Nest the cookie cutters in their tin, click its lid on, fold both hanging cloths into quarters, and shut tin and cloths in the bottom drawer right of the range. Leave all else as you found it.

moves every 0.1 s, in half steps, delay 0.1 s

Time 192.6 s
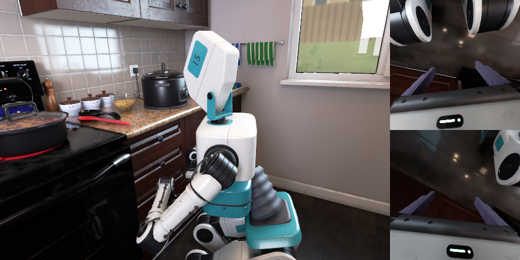C518 R489707571500600500480500402128e553617604 L463704486500600500480500402128e460642411

hold
Re506510494
Re517528483
Re525542473
Re527548467
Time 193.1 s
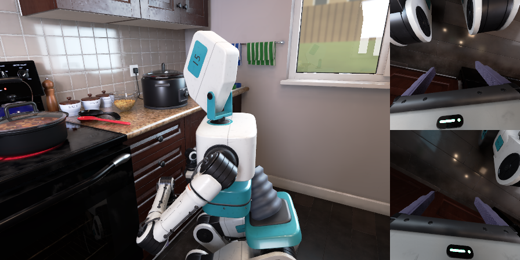C518 R489707571500600500481500402128e554620602 L463704486500600500480500402128e460642411

Re525550463
Re524552457
Re522554453
R502500502e520548455 L498498498
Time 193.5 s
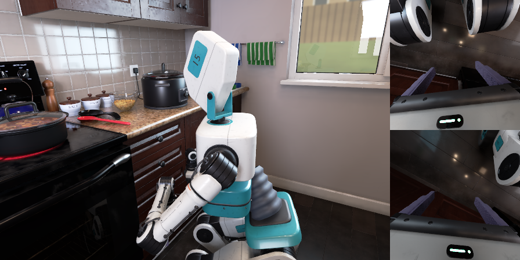C518 R489707571500600500481500402128e561633591 L463704486500600500480500402128e460642411

R512492512502504502500e525518473 L493492484500498502500
R521482527504508504500 L485482465500496506500
R533474539506512508500 L478472445500494508500
R542468550506516510500 L473466431502492510500
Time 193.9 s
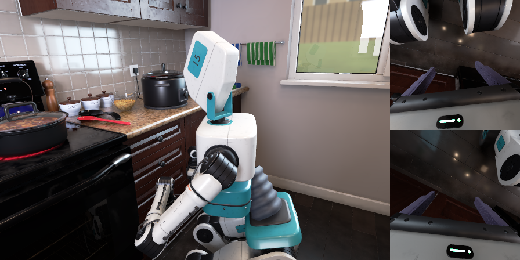C518 R494703576496600502475501403128e570632588 L460700479496600500483500401128e460640404

R550464558506520510500 L469462421502492510500
R552462562506520512500 L467458415500492512500
R554460564506520512500e579488433 L465458413500490512500
R553458568508520510500e564522408 L463458413500490512500
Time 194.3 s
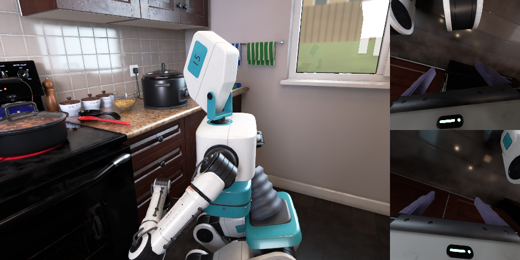C518 R504696588488599506463501407128e584624584 L454692463488599501489500401128e460636390

R556458566508522510500e544542398 L465456415500490512500
R556458564508522510500e524550399 L465456415500490512500
R552456562508520510500e511538420 L465456413498492512500
R550454560508520510500e512512450 L465456413498492512500
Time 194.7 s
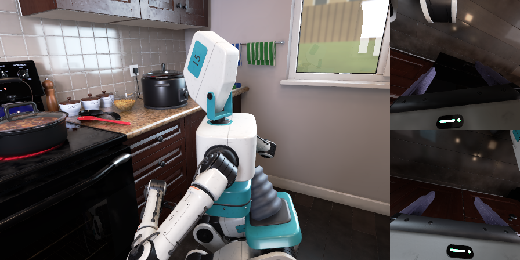C518 R517685604480597514446501416128e595633558 L445681441477597500497499400128e466622366

R546450560510520510500e503512466 L465454417500490512500
R542446558510520510500e493522474 L465450419500490512500
R540442554508520508500e494512488 L465444423500492512500
R538438551510520508500 L467440425499492514500
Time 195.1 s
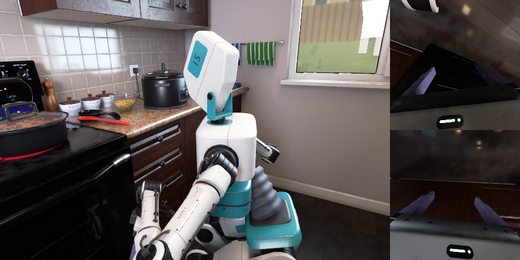C518 R526674616475594522435501424128e596635553 L438671425470595499503500400128e474611354

R534434551510518508500 L467436429497490514500
R532430547510518508500 L469434431498490512500
R528424545512518506500 L468430435498492512500
R526420545512518506500 L468424437497492514500
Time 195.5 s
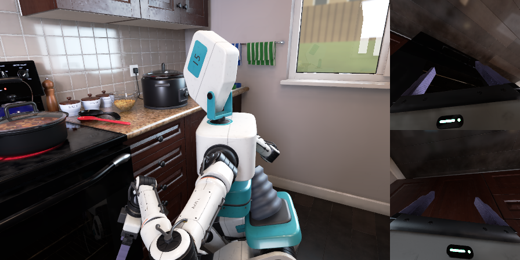C518 R535656628473590535424502435128e596633556 L430654407459591495511499401128e489591342

R522418543512518506500 L468422439497492514500
R522418541510518506500 L468420441497492514500
R522416541510518506500 L468418443495490514500
R522416541512518506500 L468416443495490514500
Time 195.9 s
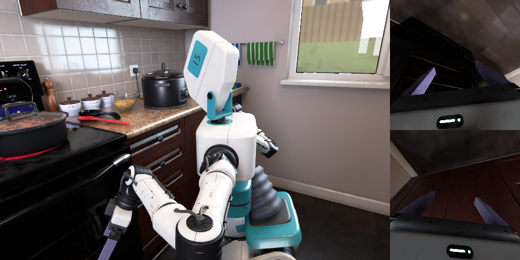C518 R539640636474586544417503445128e596630562 L424639396451587491516499401128e498582340

R524416541512518504500 L468418443497492514500e536486495
R524416541512518504500 L470418443497492514500e528490499
R522414541512518506500 L470416443498492512500e520492499
R524414543512518506500 L468416441496492512500e512496498
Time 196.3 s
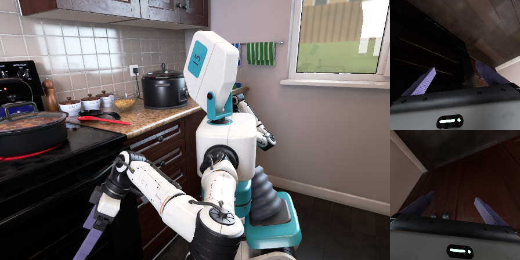C518 R545621645477581554410503457128e595624571 L417620383443581486523499403128e506578339

R524416541512518506500 L468418443495492514500e506502498
R525418539512518506500 L470420445497492514500
R523424537512516504500 L474426449497492514500
R519434531510514504500 L478436455498492512500
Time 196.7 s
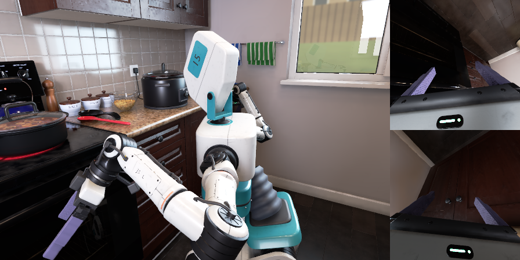C518 R550602654480575564405501470128e593615581 L410601370436575481528500404128e507578339

R513450523508510504500 L481450465498494508500
R509466516506506502500 L487468477498496506500
R506484508504504500500 L492484490
R502496504 L498494496
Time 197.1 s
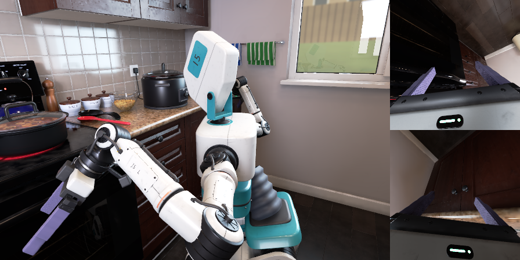C518 R553592658483571569403500476128e591609586 L406592364433571478532500405128e505579339

hold
R500500500
hold
R500496500 L500496500
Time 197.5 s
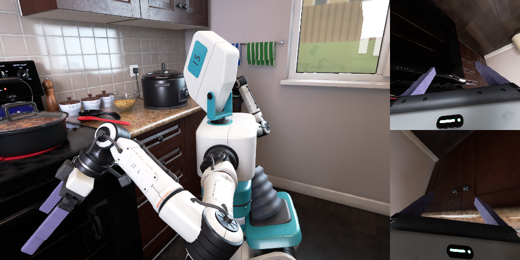C518 R553592659483571569403500477128e591609586 L406592363433571478532500405128e505579339

R500490500e502488498 L500490500e500490500
R500482500e502478496 L500482500e502480500
R500476500e502474498 L500476500e502472500
R500470500e500470500 L500470500e502468500
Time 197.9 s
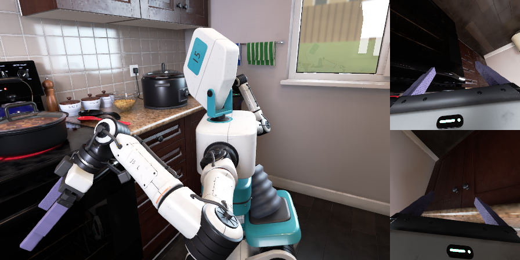C518 R553588659483571569403500477128e591607586 L406588363433571478532500405128e505577339

R500464500e500462500 L500464500e500464500
R500458500e500456502 L500456500e498460500
R500452500e498454506 L500452500e490466502
R500454500e496456506 L500454500e490468502
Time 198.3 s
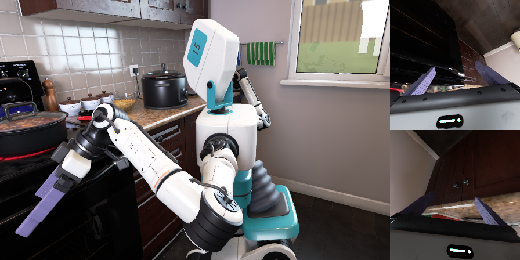C518 R553578659483571569403500477128e591596586 L407578363433571478532500405128e504568339

R500460500e498460502 L500460500e498462500
R500462500e500460500 L500462502e500460500
R500464500e500462498 L500464500e502460500
R500460500e500460500 L500460500e500458500
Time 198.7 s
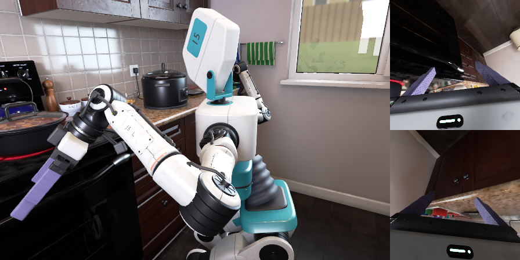C518 R553570659483571569403500477128e591589587 L407570363433571478532500405128e503561339

R500460500e500460500 L500460500e500458500
R500460500e500460500 L500462500e500460500
R500458500e500458500 L500458500e498460500
R500458500e500456500 L500456500e498458500
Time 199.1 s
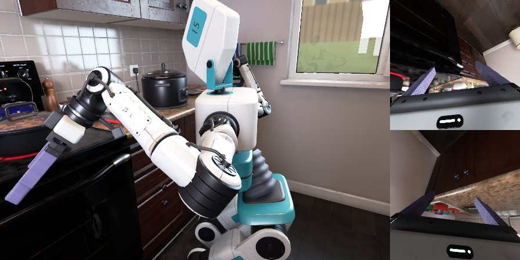C518 R553561659483571569403500477128e591580587 L406561363433571478532500405128e504552339

R500460500e500458498 L500458500e502454500
R500460500e500458498 L500460500e502454500
R500456500e500456500 L500456500e502456500
R500454500e500456502 L500454500e498458500
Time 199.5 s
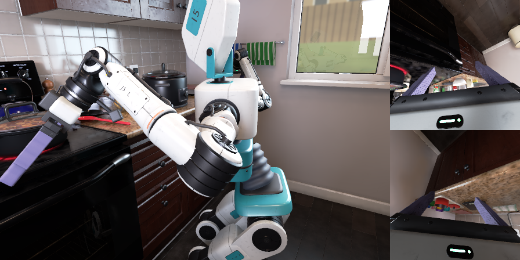C518 R553550659483571569403500477128e591568587 L406550363433571478532500405128e504540339

R500458500e500458502 L500458500e498460500
R500462500e500462500 L500462500e500462500
R500462500e500462500 L500464500e500462500
R500462500e500462500 L500464500e500460500
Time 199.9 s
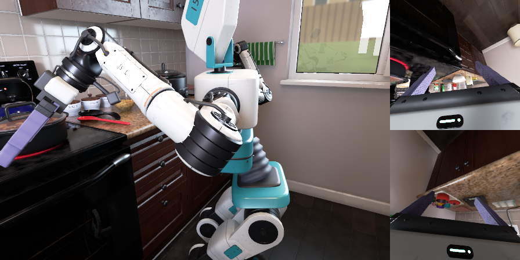C518 R553541659483571569403500477128e591559587 L407541363433571478532500405128e503531339

R500464500e500462498 L500464500e502460500
R500462500e500460498 L500460500e502458500
R500458500e500458500 L500456500e500456500
R500458500e500458502 L500458500e498458500
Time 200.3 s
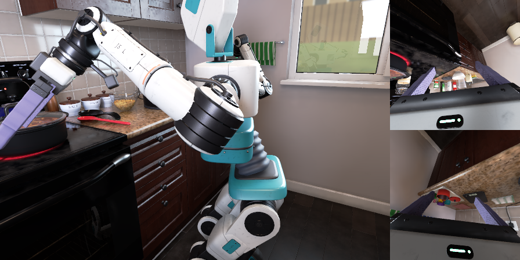C518 R553534659483571569403500477128e591553587 L407533363433571478532500405128e504524339

R500462500e500462500 L500462500e500462500
R500462500e500462500 L500462500e500462500
R500462500e500462500 L500462500e500462500
R500462500e500462500 L500464500e500462500
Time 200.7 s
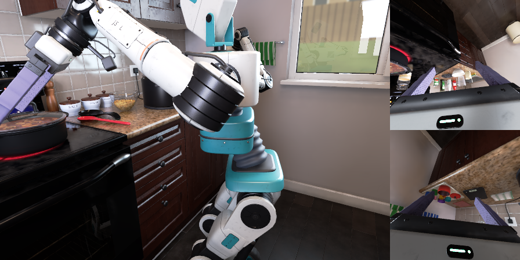C518 R553524659483571569403500477128e591542587 L407524363433571478532500405128e504513339

R500462500e500460500 L500462500e500460500
R500462500e500460500 L500460500e500460500
R500460500e500460500 L500460500e498462500
R500460500e500460500 L500460500e500460500
